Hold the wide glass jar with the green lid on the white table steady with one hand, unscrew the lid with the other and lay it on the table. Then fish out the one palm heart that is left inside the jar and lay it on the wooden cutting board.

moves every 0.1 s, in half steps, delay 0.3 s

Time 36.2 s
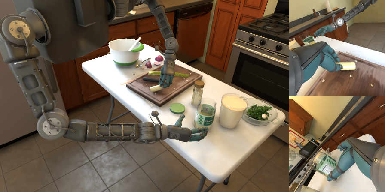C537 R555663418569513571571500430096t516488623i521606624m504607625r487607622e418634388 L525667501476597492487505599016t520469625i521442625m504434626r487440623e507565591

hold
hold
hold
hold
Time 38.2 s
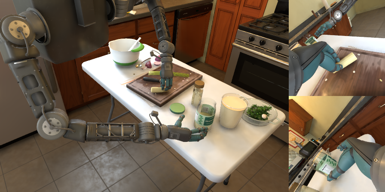C537 R555663418569513571571500430096t516488623i521606624m504607625r487607622e418634388 L526672501493600494489505599014t520468625i521442625m504437626r487443622e508565590

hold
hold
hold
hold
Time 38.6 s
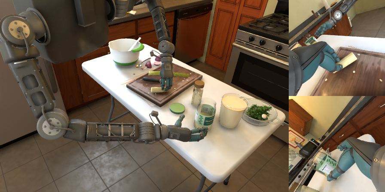C537 R555663418569513571571500430096t516488623i521606624m504607625r487607622e418634388 L526672501493600494489505599014t520468625i521442625m504437626r487443622e508565590

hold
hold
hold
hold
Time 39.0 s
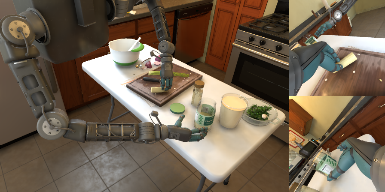C537 R555663418569513571571500430096t516488623i521606624m504607625r487607622e418634388 L526672501493600494489505599014t520468625i521442625m504437626r487443622e508565590

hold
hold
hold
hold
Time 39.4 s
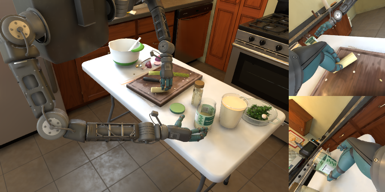C537 R555663418569513571571500430096t516488623i521606624m504607625r487607622e418634388 L526672501493600494489505599014t520468625i521442625m504437626r487443622e508565590

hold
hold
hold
Lt494504499i500492500m500498499r500490500
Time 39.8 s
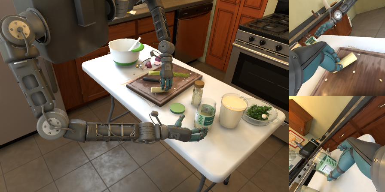C537 R555663418569513571571500430096t516488623i521606624m504607625r487607622e418634388 L526672501493600494489505599014t520468625i521442625m504437626r487443622e508565590

Lt493517499i500477500m500486500r501481499
Lt493534498i500462498m500478500r501468499
Lt494544496i500464499m500472501r500467499
Lt500524499i500482500m500477500r500480500
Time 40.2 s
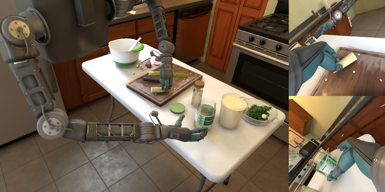C537 R555663418569513571571500430096t516488623i521606624m504607625r487607622e418634388 L526672501493600494489505599019t519470624i521438625m504435625r487437622e508565590

Lt502505500r499490500
hold
L500500500t501496501
hold
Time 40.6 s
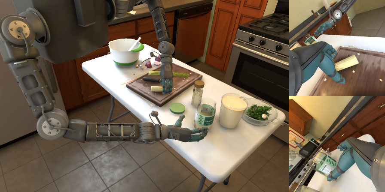C537 R555663418569513571571500430096t516488623i521606624m504607625r487607622e418634388 L526673501493600494489505599095t513511623i521399625m504403626r488403621e508565590

hold
hold
hold
L500498500
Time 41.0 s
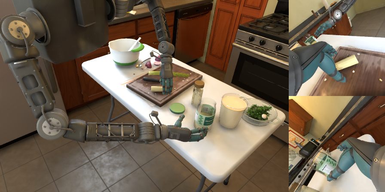C537 R555663418569513571571500430096t516488623i521606624m504607625r487607622e418634388 L526673501493600494489505599091t515506624i521400625m504401626r487400622e508565590

L500488500
L501474498
L503452497
L507434492
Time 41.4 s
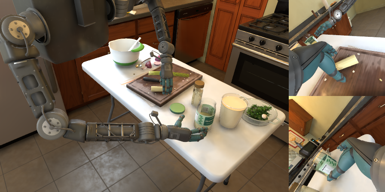C537 R555663418569513571571500430096t516488623i521606624m504607625r487607622e418634388 L526672501493600494489505599091t515506624i521401625m504401626r487400622e508565590

L511422485
L515416480
L516420478e478496507
L515432480e485502506
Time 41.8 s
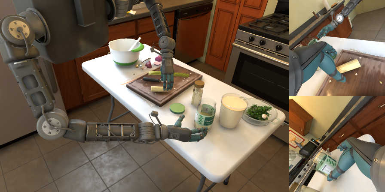C537 R555663418569513571571500430096t516488623i521606624m504607625r487607622e418634388 L527661500493600494489505599091t515506624i521401625m504401626r487400622e501562594

L509460486e492504504
L504484493
hold
hold
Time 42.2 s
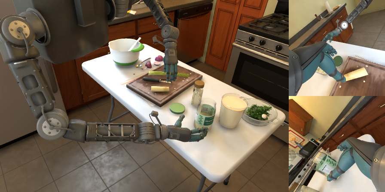C537 R555663418569513571571500430096t516488623i521606624m504607625r487607622e418635388 L531646495493600494489505599091t515506624i521401625m504400626r487400622e498561595

hold
hold
hold
hold
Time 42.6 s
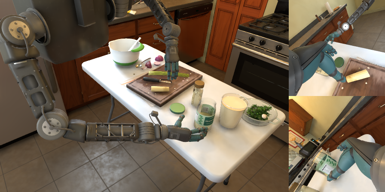C537 R555663418569513571571500430096t516488623i521606624m504607625r487607622e418635388 L531645495493600494489505599091t515506624i521401625m504400626r487400622e498561595

hold
hold
hold
hold
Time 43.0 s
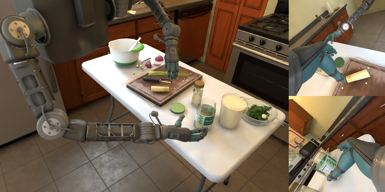C537 R555663418569513571571500430096t516488623i521606624m504607625r487607622e418635388 L531645495493600494489505599091t515506624i521401625m504400626r487400622e498561595

hold
hold
hold
hold
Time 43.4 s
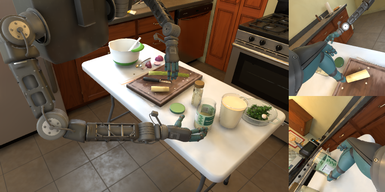C537 R555663418569513571571500430096t516488623i521606624m504607625r487607622e418635388 L531645495493600494489505599091t515506624i521401625m504400626r487400622e498561595

hold
hold
hold
hold
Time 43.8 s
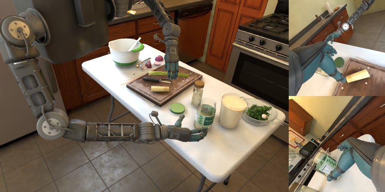C537 R555663418569513571571500430096t516488623i521606624m504607625r487607622e418635388 L531645495493600494489505599091t515506624i521401625m504400626r487400622e498561595

hold
hold
hold
hold
